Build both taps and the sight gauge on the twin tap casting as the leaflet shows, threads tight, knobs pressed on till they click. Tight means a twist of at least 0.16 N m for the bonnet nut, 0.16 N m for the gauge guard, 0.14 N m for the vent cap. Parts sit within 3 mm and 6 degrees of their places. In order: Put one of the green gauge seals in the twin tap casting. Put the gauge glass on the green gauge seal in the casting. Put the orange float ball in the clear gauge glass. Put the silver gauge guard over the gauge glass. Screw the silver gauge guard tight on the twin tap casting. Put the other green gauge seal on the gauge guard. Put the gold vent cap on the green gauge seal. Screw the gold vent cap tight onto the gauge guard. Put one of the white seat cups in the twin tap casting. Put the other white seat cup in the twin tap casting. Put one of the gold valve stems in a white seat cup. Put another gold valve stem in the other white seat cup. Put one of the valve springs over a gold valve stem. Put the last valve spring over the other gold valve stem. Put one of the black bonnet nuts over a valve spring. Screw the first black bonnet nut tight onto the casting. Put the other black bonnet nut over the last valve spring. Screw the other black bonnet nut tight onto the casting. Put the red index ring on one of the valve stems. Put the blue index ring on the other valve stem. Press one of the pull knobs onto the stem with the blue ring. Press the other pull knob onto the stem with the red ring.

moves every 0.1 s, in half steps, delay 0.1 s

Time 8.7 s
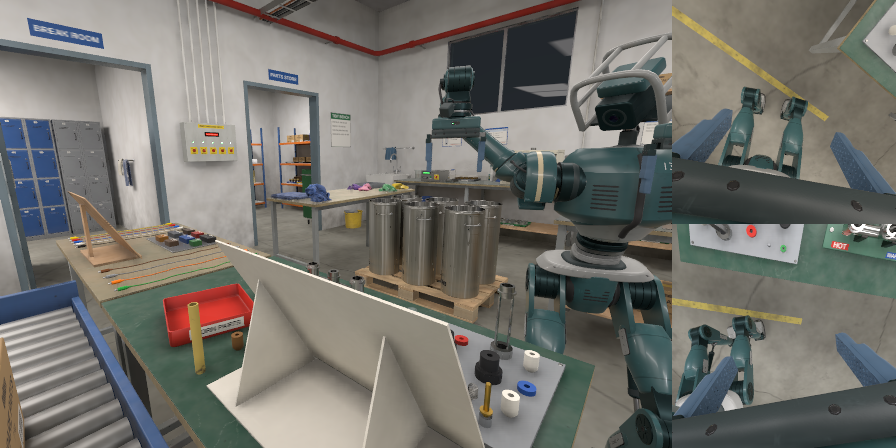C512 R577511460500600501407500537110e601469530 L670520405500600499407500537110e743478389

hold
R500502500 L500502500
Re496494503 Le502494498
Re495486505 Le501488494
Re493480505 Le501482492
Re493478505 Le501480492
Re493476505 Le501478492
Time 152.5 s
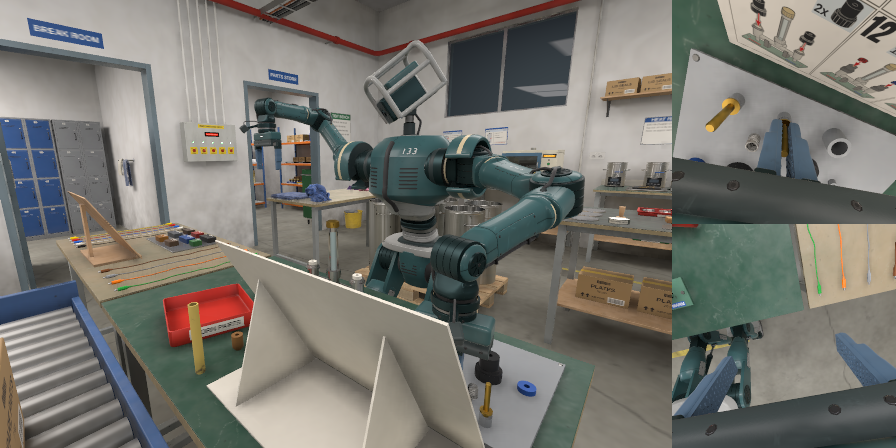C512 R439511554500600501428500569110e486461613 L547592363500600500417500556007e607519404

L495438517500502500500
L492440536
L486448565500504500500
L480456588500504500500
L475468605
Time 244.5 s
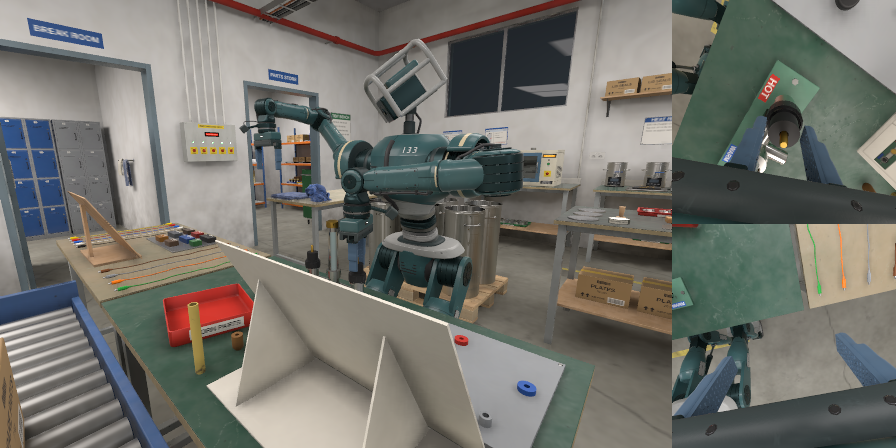C512 R439511554500600501428500569110e486461613 L515569444500600500467500405039e580508406

L500500500502388500500
L500500500502388500500e500498498
L500500500500388498500
L500498500500386498500
L500500500500388500500
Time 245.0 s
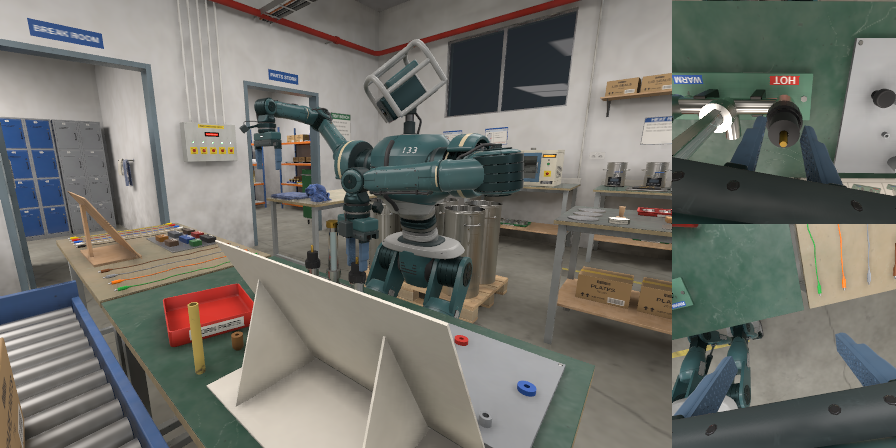C512 R439511554500600501428500569110e486461613 L515569444500600500563500422039e580508406

L500500500500386500500
L500500500500386498500
L500500500500386498500e498494498
L500500500500386500500
L500500500500388500500
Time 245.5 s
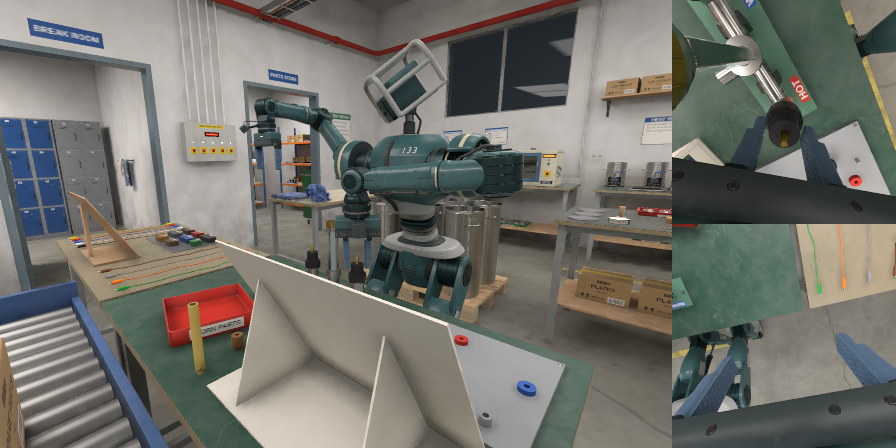C512 R439511554500600501428500569110e486461613 L515569444500600500599500513039e580509406

L500500500500404500500
L500500500500444500500
hold
hold
L500500500502500500481
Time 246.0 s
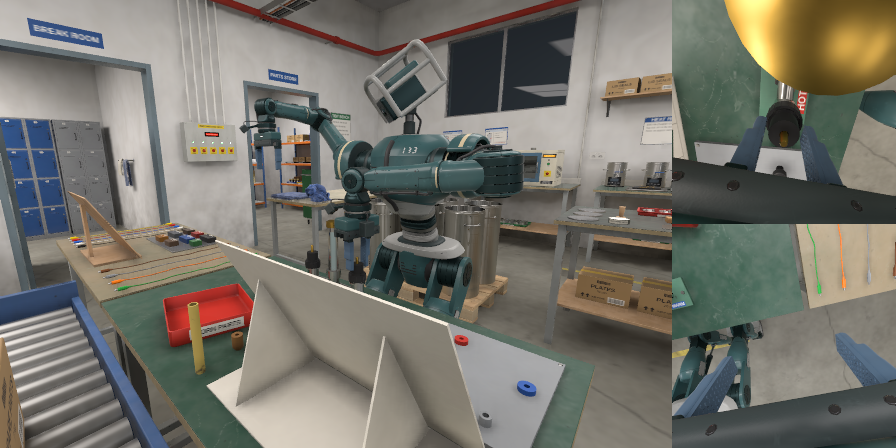C512 R439511554500600501428500569110e486461613 L515569444500600500578501563039e580509406

hold
hold
hold
L500500500500518500500
L500500500498560500500
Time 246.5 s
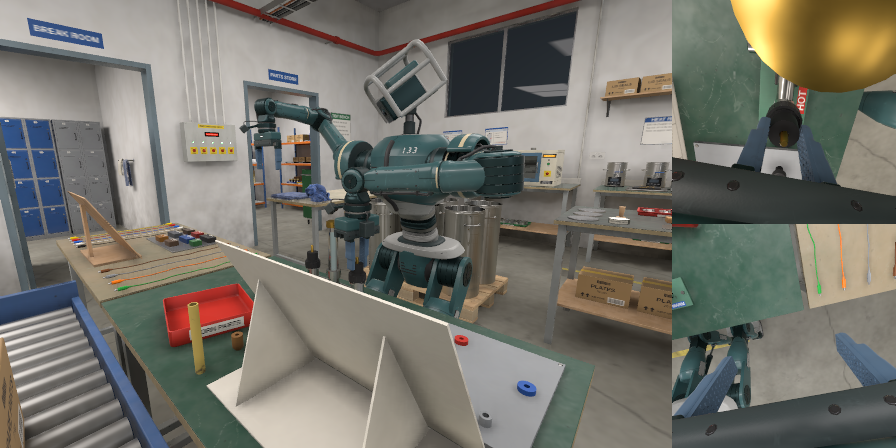C512 R439511554500600501428500569110e486461613 L515569444500600500580500559031e580509406

L500500500498596500500
L500500500500610500500
L500500500500612500500e500492498
L500500500498614502500
L500500500500614502500
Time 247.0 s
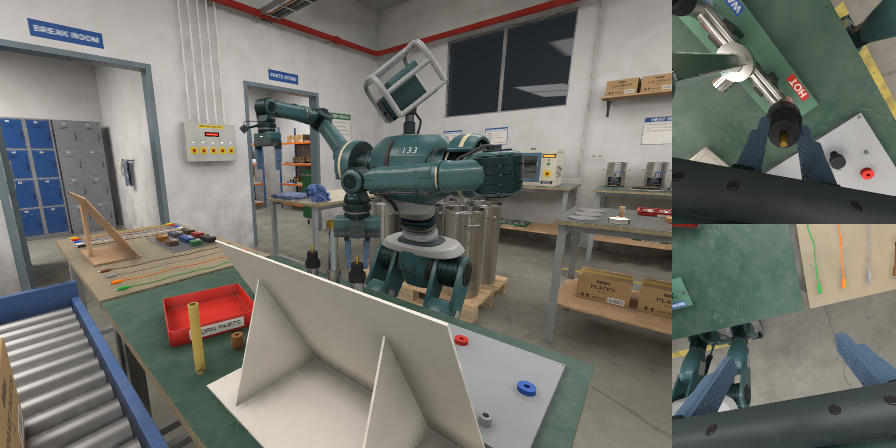C512 R439511554500600501428500569110e486461613 L515569444500600500596500471031e580508406

L500500500500614502500
L500500500500614502500
L498500500500612502500
L498500500500612502500e502496498
L498500500500612502500
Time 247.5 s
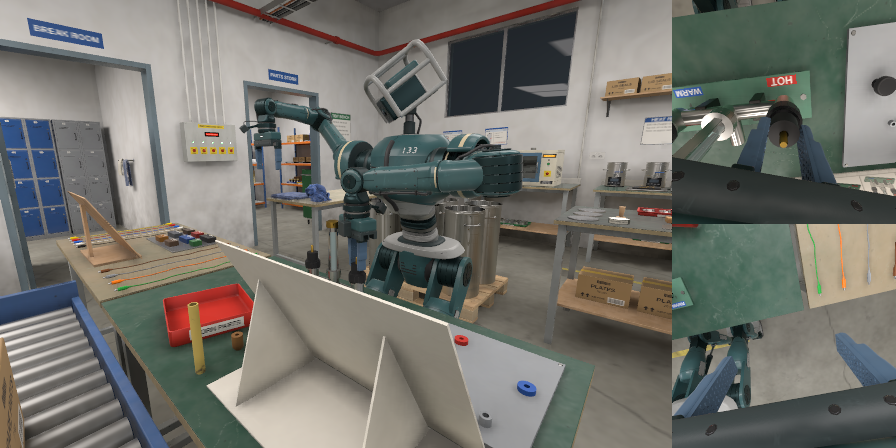C512 R439511554500600501428500569110e486461613 L515569444501600500535499406031e579509406

L500500500500614502500
L500500500502614502500
L498500500502612502500
L498500500502614502500e502496498
L498500500502614502500
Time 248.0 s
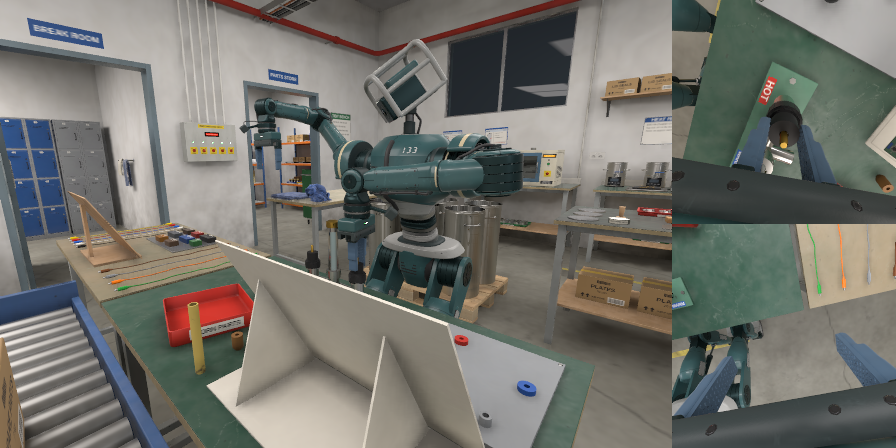C512 R439511554500600501428500569110e486461613 L515569444500600500439500421031e580508406

L500500500500614500500
L500500500500612500500
L500500500500614500500
L500500500500612502500
L500500500500614502500e500494500
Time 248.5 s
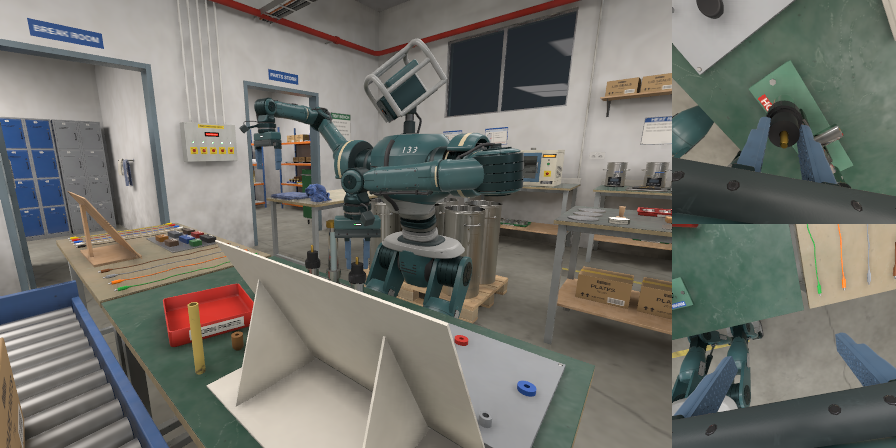C512 R439511554500600501428500569110e486461613 L515569444500600500401500511031e580508406

L500500500500612502500
L500500500500614502500
L500500500500612502500
L500500500500614502500
L500500500500612502500
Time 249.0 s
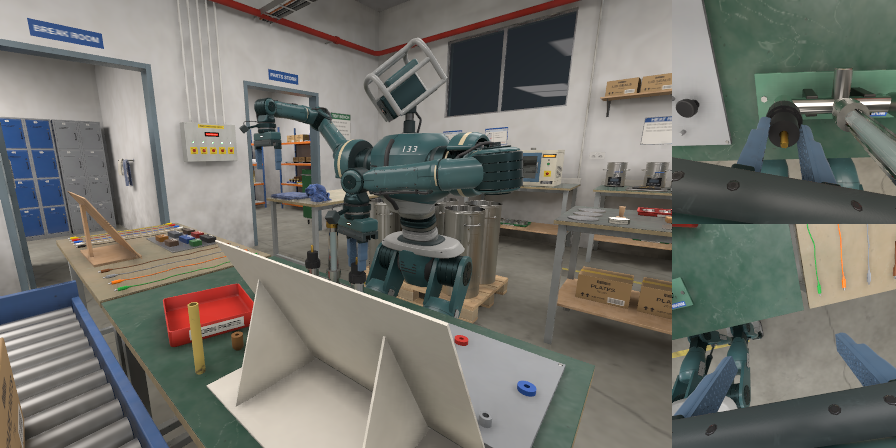C512 R439511554500600501428500569110e486460613 L515570444500600500457500590031e579507406

L500500500500612502500
L500500500500596500500
L500500500500556500500
hold
hold
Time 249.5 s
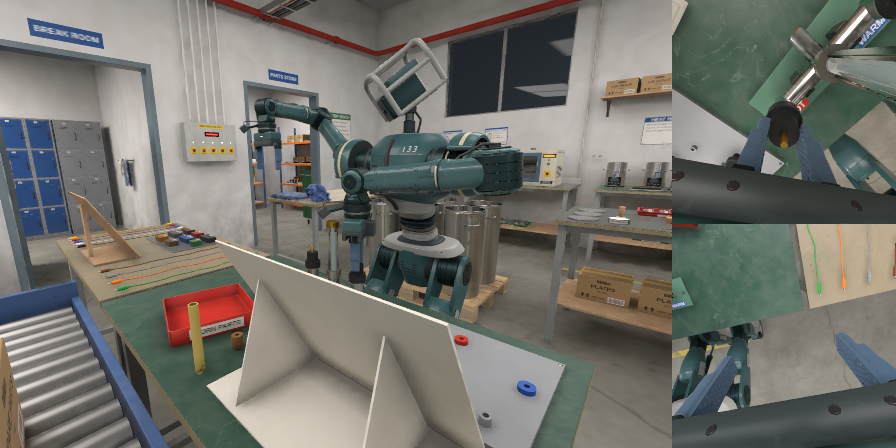C512 R439511554500600501428500569110e486460613 L515570444500600500530500595031e579508406

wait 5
L500502500500500500510
L500502500500500500508
hold
L500500500
L500500500500484500500
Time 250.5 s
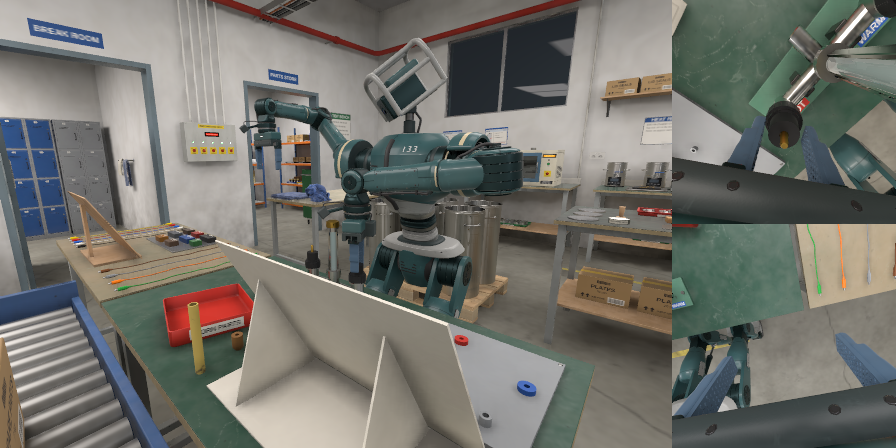C512 R439511554500600501428500569110e486460613 L515570444500600500530500595041e579508406

Re500502500 L500498500500442500500e500494500
L500500500502404500500
L500500500502390500500
L500500500500386500500
Re500502500 L500500500500386498500e498496500
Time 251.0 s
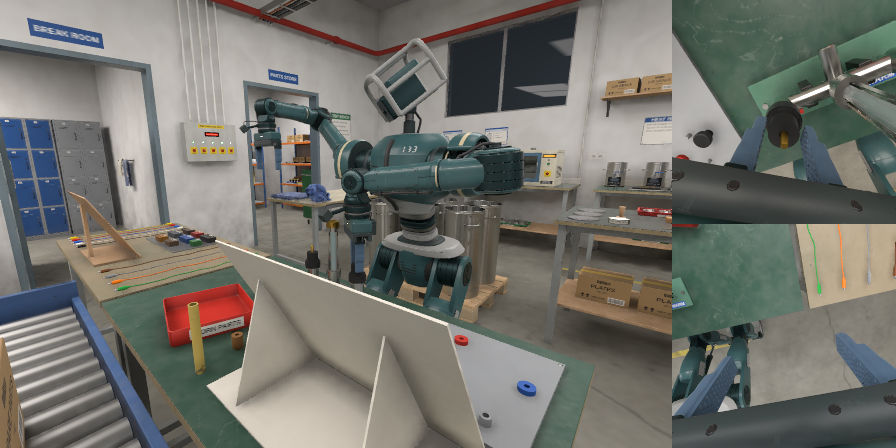C512 R439511554500600501428500569110e486460613 L515570444500600500474500596039e580508406

L500500502500386498500
L500498500500388500500
L500498500500388500500
L500500500502388500500
L500502500502388500500
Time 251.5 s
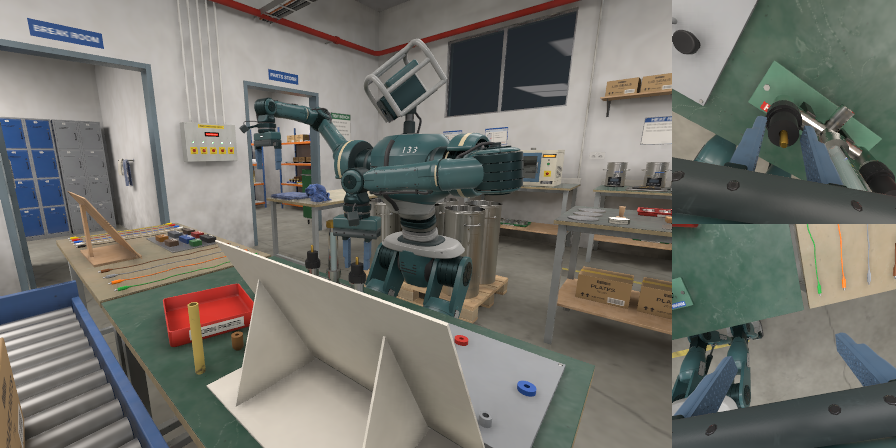C512 R439511554500600501428500569110e486461613 L515569444500600500404500528039e580508406

L500500500500386500500e500498498
L500498500500386498500
L500498500500388500500
L500500500500388500500
L500500500500386500500
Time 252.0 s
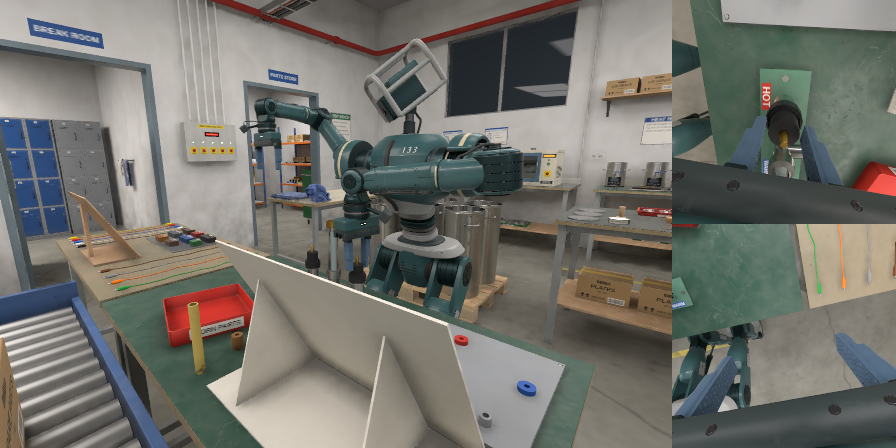C512 R439511554500600501428500569110e486461613 L515569444500600500425500434039e580508406

L500500500500386498500e498498498
L500500500500386498500
L500500500500386500500
L500500500500386500500
L500500500500386500500e498498500
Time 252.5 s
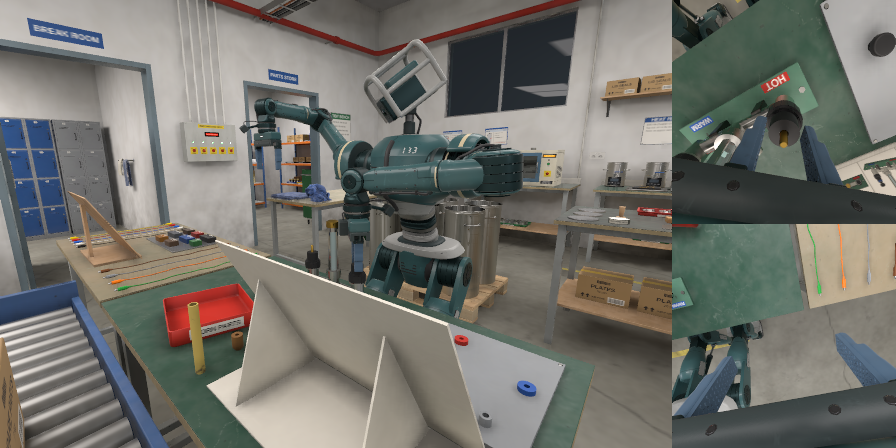C512 R439511554500600501428500569110e486461613 L515569444500600500527500404039e580509406

L498500500500388500500
L500500500500388500500
L500500500502388500500
L500500500502386498500
L500500500500386498500e496494501
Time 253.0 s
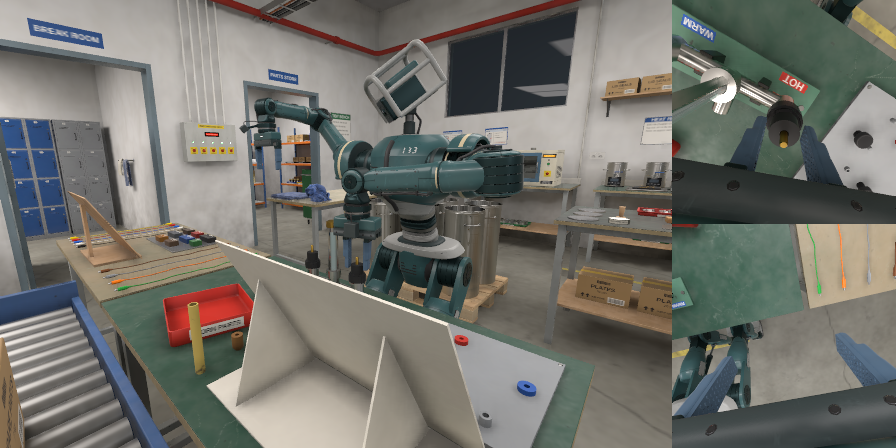C512 R439511554500600501428500569110e486461613 L515569444500600500593500462039e580509406

L500500500500386498500
L500498500500388500500
L500500500500404500500
L500500500500446500500
hold
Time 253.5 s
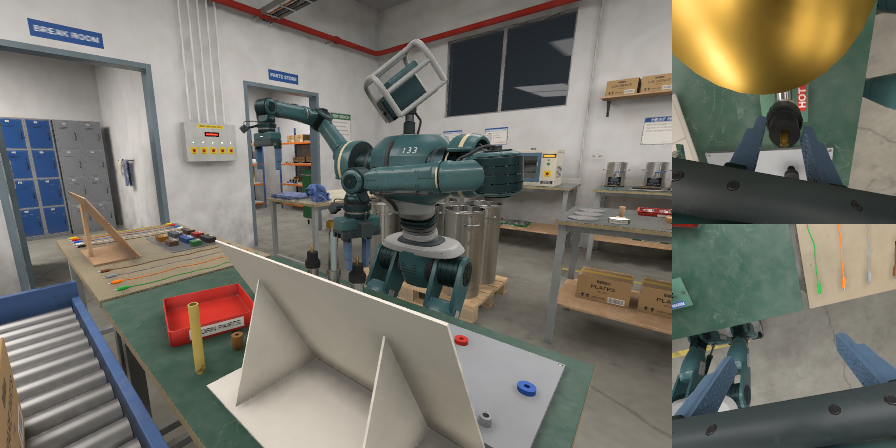C512 R439511554500600501428500569110e486461613 L515569444500600500580500560039e580509406

L500500500500498500500
L502500500500500500481
hold
L500500500
hold
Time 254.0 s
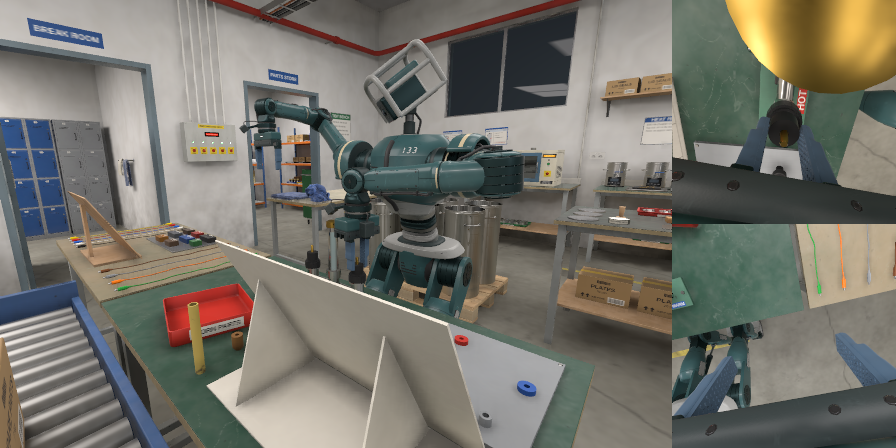C512 R439511554500600501428500569110e486461613 L515569444500600500578500563031e580509406

L500500500500516500500
L500500500500556500500
L500500500500590500500
L500500500500606500500
L500500500500610500500
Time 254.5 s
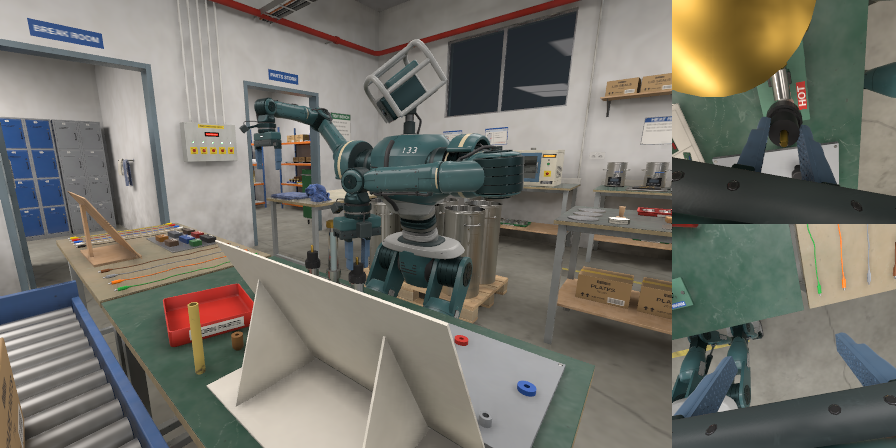C512 R439511554500600501428500569110e486461613 L515569444500600500595500532031e580509406

L500500500500610502500e500494500
L500500500500608502500
L500500500500606502500
L500500500500608502500
L500500500500610502500
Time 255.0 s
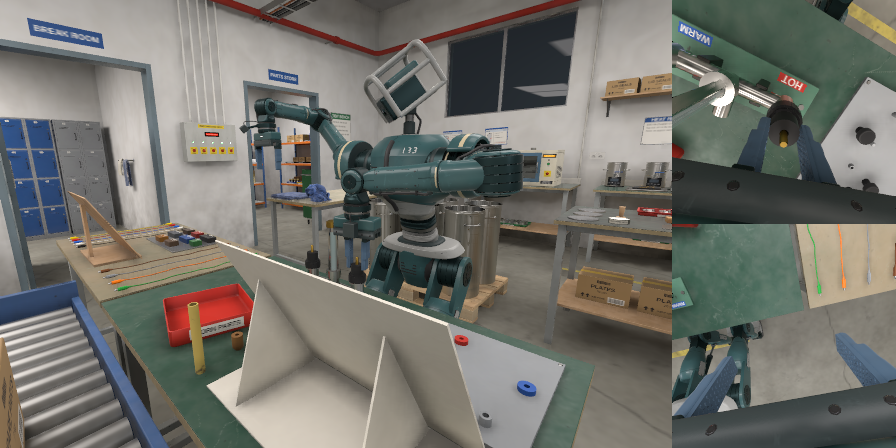C512 R439511554500600501428500569110e486461613 L515569444501600500580500441031e580509406

L500500500500608502500
L500500500500608502500e500496500
L500500500500608502500
L500500500500608502500
L500500500502608502500
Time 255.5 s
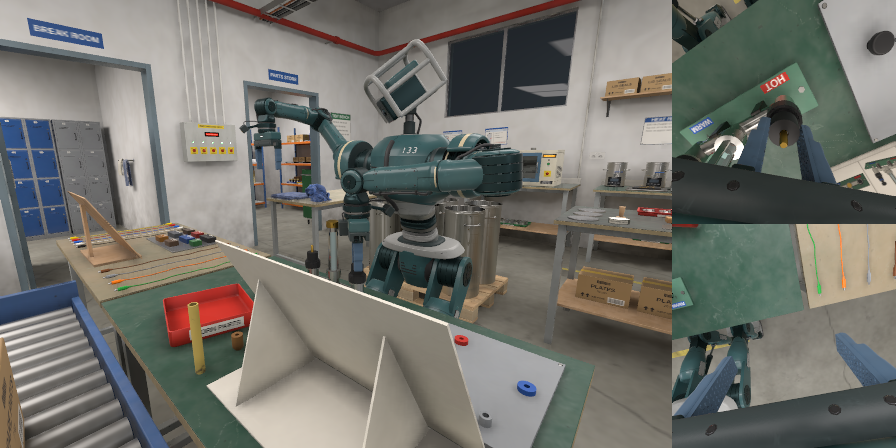C512 R439511554500600501428500569110e486461613 L515569444501600499496500400031e579508406

L500500500502608502500e502496498
L500500500500608500500
L500500500500608500500
L500500500500606500500
L500500500500608500500
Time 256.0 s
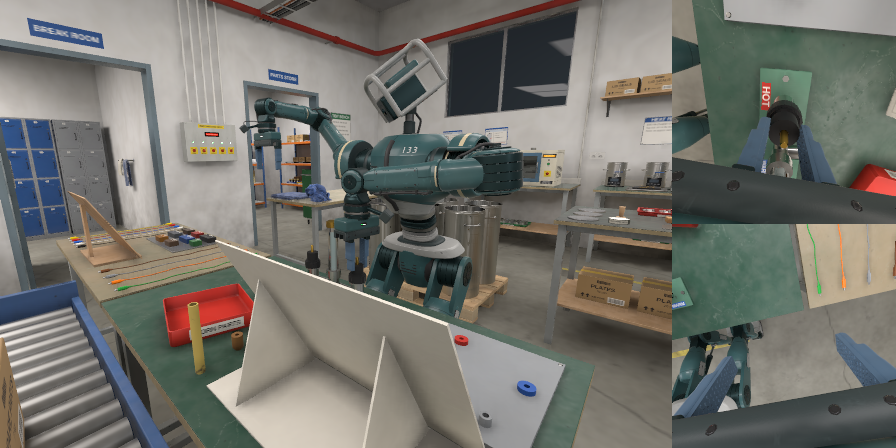C512 R439511554500600501428500569110e486461613 L515570444500600500415500447031e580508406

L500500500500608500500
L500500500500608502500e502494502
L500500500500608502500
L500500500500608502500
L500500500500592502500
